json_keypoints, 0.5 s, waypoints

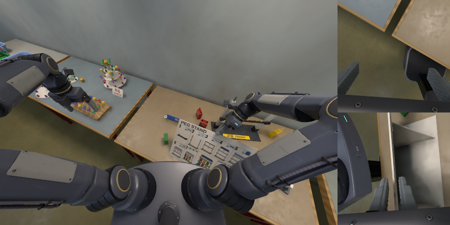R 313 -266 275, -26 53 -80, 79 -36 -50, 16. L 371 411 401, 0 0 -100, 0 -100 0, 110. Base. Head 0 54. Camera 45 0 830, 58 0 -81, 0 -100 0
{"right": {"points": [344.9, -330.1, 371.3, 299.3, -259.7, 283.7, 327.6, -272.7, 265.9]}, "left": {"points": [370.8, 411.3, 521.4, 370.6, 346.2, 401.5, 370.6, 476.2, 401.4]}, "base": [0.0, 0.0, 0.000], "head": [0.002, 0.950]}

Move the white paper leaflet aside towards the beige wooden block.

{"right": {"points": [337.3, -315.5, 348.4, 293.3, -245.8, 259.8, 318.9, -257.5, 243.7]}, "left": {"points": [370.8, 411.2, 521.3, 370.7, 346.2, 401.3, 370.7, 476.2, 401.3]}, "base": [0.0, -0.1, 0.000], "head": [0.003, 0.950]}
